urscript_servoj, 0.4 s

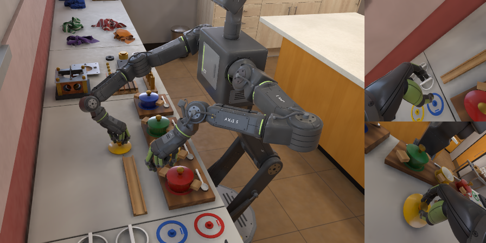R joints 69 6 -88 39 106 -97 -129, 476 -67 43, 0 1 -100, -95 32 1, 20, tips 15 31 124, 24 66 125, 6 66 124, -10 40 63, -21 39 57. L joints 29 92 -32 135 61 -61 51, 385 337 228, -1 0 -100, -100 1 1, 42, tips 15 -18 124, 24 -75 125, 6 -76 125, -10 -40 66, -21 -39 60. Torso joints 456. Base. Camera 599 1097 936, -28 -78 -56, -95 31 4
servoj([1.2112, 0.1049, -1.5319, 0.6883, 1.8528, -1.7006, -2.2522]) # right
rq_move(202) # right
set_thumb([0.015, 0.031, 0.124]) # right
set_index([0.024, 0.066, 0.125]) # right
set_middle([0.006, 0.066, 0.124]) # right
set_ring([-0.010, 0.040, 0.063]) # right
set_little([-0.021, 0.039, 0.057]) # right
servoj([0.5013, 1.6136, -0.5551, 2.3507, 1.0700, -1.0649, 0.8957]) # left
rq_move(142) # left
set_thumb([0.015, -0.018, 0.124]) # left
set_index([0.024, -0.075, 0.125]) # left
set_middle([0.006, -0.076, 0.125]) # left
set_ring([-0.010, -0.040, 0.066]) # left
set_little([-0.021, -0.039, 0.060]) # left
set_torso([0.456])
set_base([0.000, 0.000, 0.0000])

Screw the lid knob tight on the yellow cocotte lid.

servoj([1.1407, 0.3014, -1.4307, 0.9605, 1.8727, -1.4435, -1.7851]) # right
rq_move(242) # right
set_thumb([0.016, 0.048, 0.119]) # right
set_index([0.023, 0.057, 0.122]) # right
set_middle([0.006, 0.057, 0.121]) # right
set_ring([-0.010, 0.040, 0.060]) # right
set_little([-0.021, 0.039, 0.053]) # right
servoj([0.5018, 1.6089, -0.5539, 2.3484, 1.0700, -1.0690, 0.8933]) # left
set_index([0.024, -0.076, 0.125]) # left
set_little([-0.021, -0.039, 0.059]) # left
set_base([0.000, 0.000, 0.0005])
